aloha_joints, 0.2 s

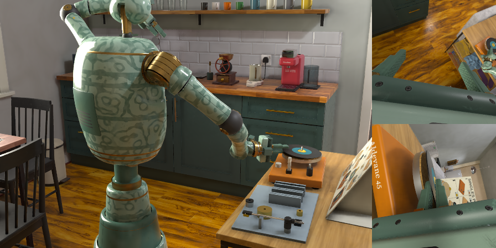R joints 49 29 -89 61 -13 -85 -117, 614 -337 102, 88 -47 -7, 5 -5 100, 8. L joints 18 124 16 121 -80 66 7, 411 320 582, 66 -16 -73, -24 -97 0, 110. Torso joints 421. Base. Camera -807 -1450 724, 59 76 -28, 79 -62 -1
[0.311, 2.170, 0.271, 2.117, -1.394, 1.147, 0.117, 1.00, 0.848, 0.505, -1.558, 1.066, -0.226, -1.475, -2.043, 0.07, 0.421, 0.000, 0.000, 0.000]

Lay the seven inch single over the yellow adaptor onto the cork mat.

[0.311, 2.170, 0.271, 2.117, -1.394, 1.147, 0.117, 1.00, 0.841, 0.509, -1.555, 1.080, -0.225, -1.487, -2.043, 0.08, 0.421, 0.000, 0.000, 0.000]
